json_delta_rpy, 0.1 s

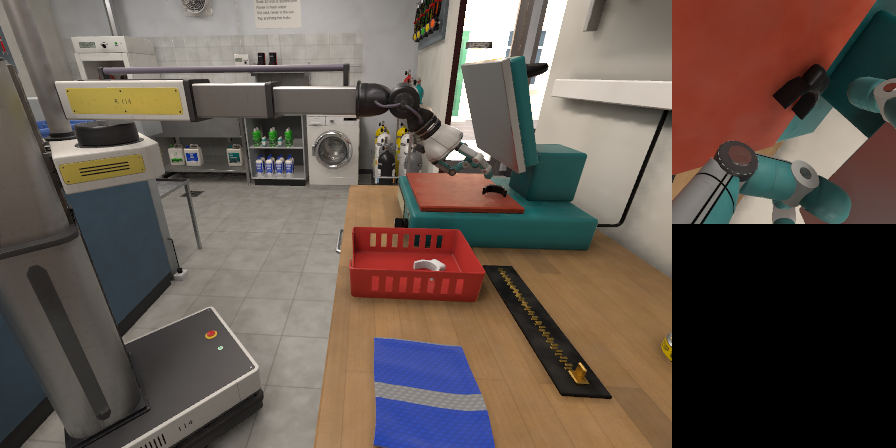R 684 -726 1022, 51 -50 -70, 50 -49 71, 73, tips 0 29 102, 46 26 147, -45 26 147. Camera -57 -1094 1247, 58 69 -42, 76 -65 -1

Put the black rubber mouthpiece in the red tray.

{"arm": {"position": {"x": 1.1, "y": 0.4, "z": 0.0}, "rotation": {"roll": -0.2, "pitch": 0.0, "yaw": -0.1}}}
